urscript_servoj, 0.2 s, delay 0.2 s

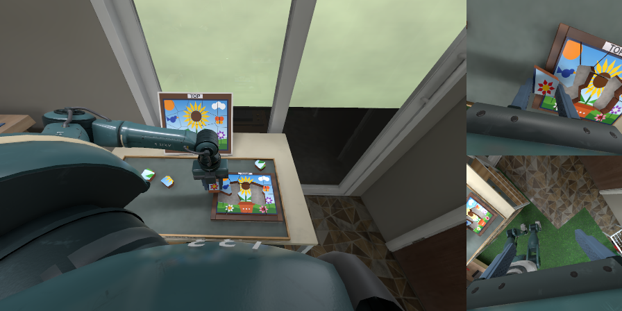R joints -9 132 34 100 -45 100 -150, 362 -316 1281, 0 0 -100, 0 -100 0, 110. L joints 53 67 -79 119 -114 77 89, 352 286 852, 0 0 -100, 58 -82 0, 42. Torso joints 439. Base. Head 32 46. Camera 98 42 1368, 59 37 -72, 53 -85 0
servoj([-0.1618, 2.3047, 0.6002, 1.7375, -0.7831, 1.7389, -2.6144]) # right
rq_move(0) # right
servoj([0.9314, 1.1740, -1.3770, 2.0805, -1.9837, 1.3462, 1.5457]) # left
rq_move(158) # left
set_torso([0.439])
set_base([0.000, 0.000, 0.0000])
set_head([0.5574, 0.8023])

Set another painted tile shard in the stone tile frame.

servoj([-0.1609, 2.3040, 0.6001, 1.7386, -0.7829, 1.7387, -2.6138]) # right
servoj([0.9205, 1.0592, -1.4083, 2.0810, -2.0437, 1.3678, 1.4631]) # left
rq_move(181) # left
set_base([0.000, 0.000, 0.0001])
set_head([0.5561, 0.8013])
